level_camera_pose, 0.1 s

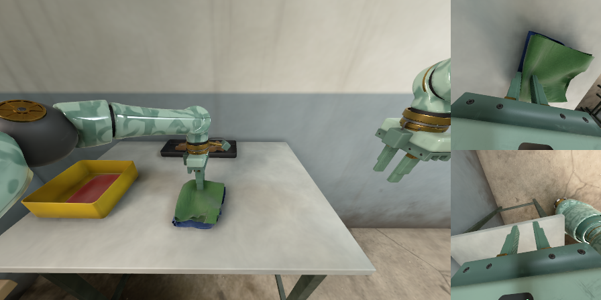R 400 241 287, 1 100 1, 0 1 -100, 29. L -82 362 372, 0 99 -14, -3 -14 -99, 20. Base. Head 0 32. Camera 1244, 0 52 85, 100 0 0
R600560322501600501500501400029 L479590343500599486497486401020 B500500500 E500500

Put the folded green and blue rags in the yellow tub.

L479588345500600493495493400022 E499500
